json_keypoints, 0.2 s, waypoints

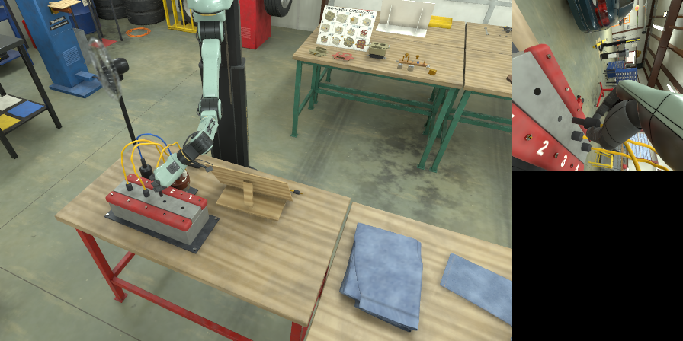R 812 -111 219, -25 -64 -73, 92 -40 4, 9, tips 22 35 148, 22 71 150, 8 54 75, -14 52 68. Base. Camera 1749 381 1186, -73 -8 -67, -9 100 -2
{"arm": {"points": [841.4, -33.6, 306.1, 798.4, -104.9, 218.5, 825.0, -116.4, 219.6], "thumb": [22.4, 34.9, 148.2], "index": [22.3, 71.5, 150.0], "middle": [8.2, 54.5, 75.2], "ring": [-13.6, 52.1, 67.5]}, "base": [0.0, 0.0, 0.000]}

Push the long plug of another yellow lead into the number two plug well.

{"arm": {"points": [842.1, -26.3, 282.5, 801.2, -100.6, 197.0, 819.6, -108.2, 197.1], "thumb": [25.7, 69.6, 134.3], "index": [27.5, 37.5, 134.0], "middle": [8.2, 54.4, 74.8], "ring": [-13.6, 52.1, 67.6]}}
